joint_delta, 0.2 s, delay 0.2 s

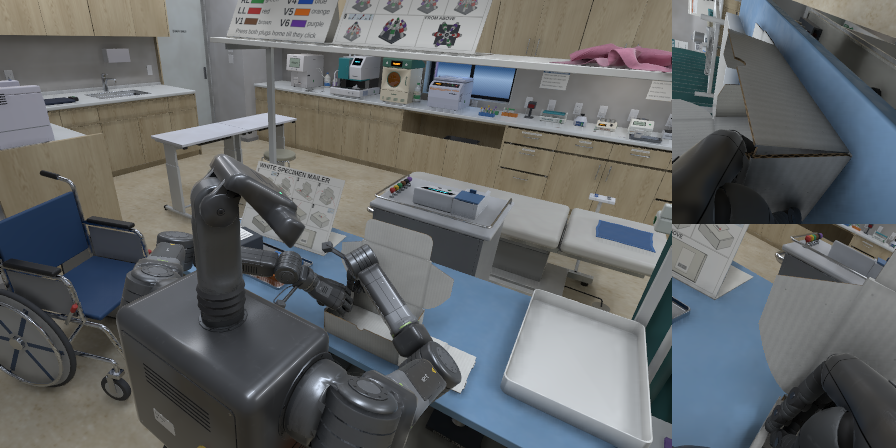R joints 62 5 -59 85 30 -76 59, 550 104 95, 2 28 -96, 98 16 7, 0, tips 13 42 123, 22 50 126, 4 51 125, -12 51 121, -28 53 109. L joints 69 50 -85 108 61 -33 -35, 507 116 30, 58 1 -81, -5 100 -2, 4, tips 15 -39 124, 21 -58 126, 4 -59 125, -13 -60 121, -28 -59 109. Torso joints 306. Base. Camera -287 -373 788, 75 48 -45, 56 -83 4

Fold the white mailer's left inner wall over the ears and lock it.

R489554533575524498511504t501493501i501510502m500507500r499508501l500506500 L498500501501495499506496t503479491i499513495m500504498r501502499l501503499 B500500500
